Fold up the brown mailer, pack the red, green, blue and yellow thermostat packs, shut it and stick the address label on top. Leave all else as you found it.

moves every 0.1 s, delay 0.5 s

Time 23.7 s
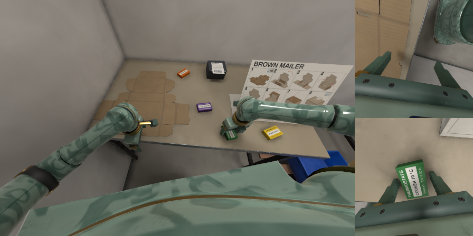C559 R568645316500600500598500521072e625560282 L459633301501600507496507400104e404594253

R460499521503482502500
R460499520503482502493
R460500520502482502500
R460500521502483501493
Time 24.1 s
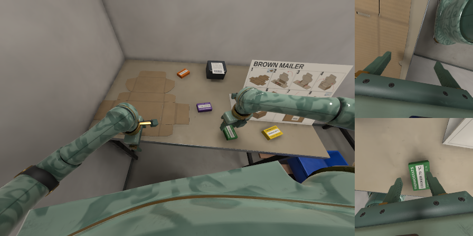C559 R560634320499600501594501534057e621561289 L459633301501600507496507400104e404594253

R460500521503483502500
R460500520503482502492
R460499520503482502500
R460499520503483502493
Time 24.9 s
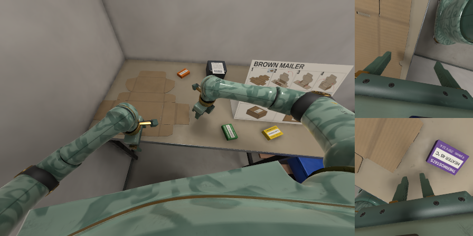C559 R527635337492600505566501575028e597570305 L459633301500600507496507400104e404594253

R460500520503482502500
R460500520503483502493
R461500520503483502500
R463500519503484502500
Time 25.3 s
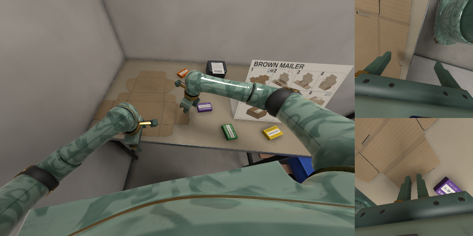C559 R508635346488599506542499591014e577573311 L459633301500600507496507400104e404594253

R477500512502490502500
hold
hold
hold
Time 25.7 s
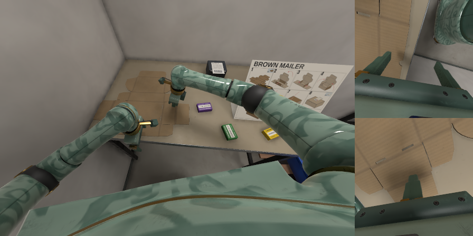C559 R492635353485599506520497598000e563572313 L459633301500600507496507400104e404594253

hold
hold
R500500500
hold
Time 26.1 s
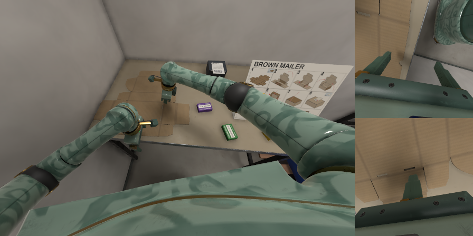C559 R482635358482598505505495600000e550570313 L459633301501600507496507400104e404594253

hold
hold
R501513497500499500500
R502526495
R502525496
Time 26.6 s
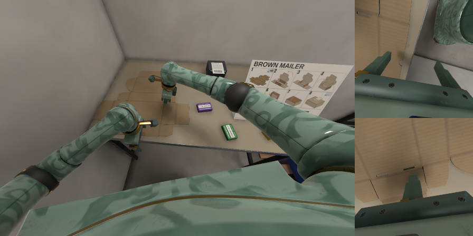C559 R482635359481598506505495600000e550571313 L459633301501600507496507400104e404594253

R501516498
R500507500
hold
hold
hold
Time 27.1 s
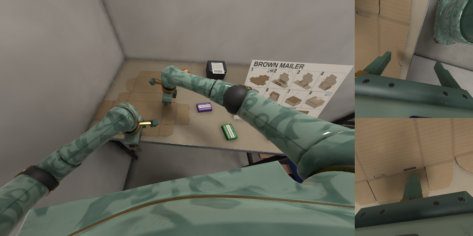C559 R483641358481598505504495600000e549573311 L459633301501600507496507400104e404594253

hold
R501505498
R502505491
R504505481
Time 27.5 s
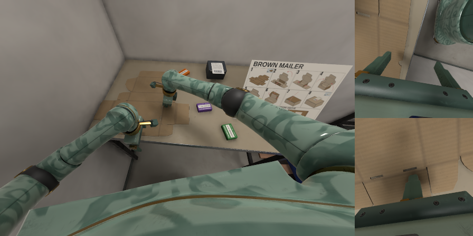C559 R483644358481598506504495600000e548574311 L459633301500600507496507400104e404594254

R506505475
R507505474
R507505475
R508505475e518504497
R512505477499500499500
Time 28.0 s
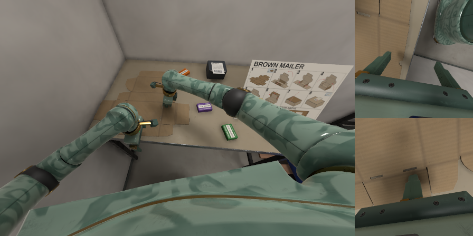C559 R483643357481598506504495600000e550575311 L459634301501600507496507400104e404594253

R516505480
R520505485
R524505490
R526505494
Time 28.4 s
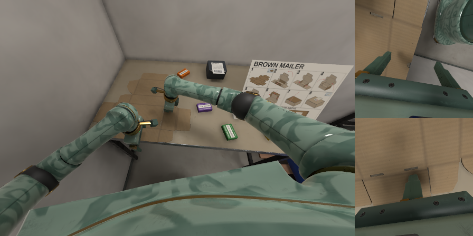C559 R486643346481598507504494600000e561578310 L459633301501600507496507400104e404594253

R527505496
R526505497
R524503498
R513491503
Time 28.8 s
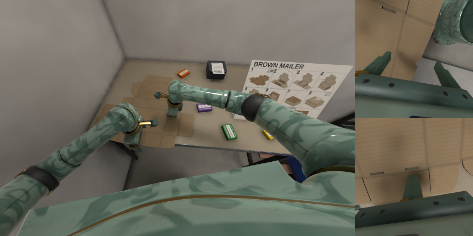C559 R492644340481598507504494600000e570579309 L459634301501600507496507400104e404594253

R498479511
R483481523
R474493532
R471500536
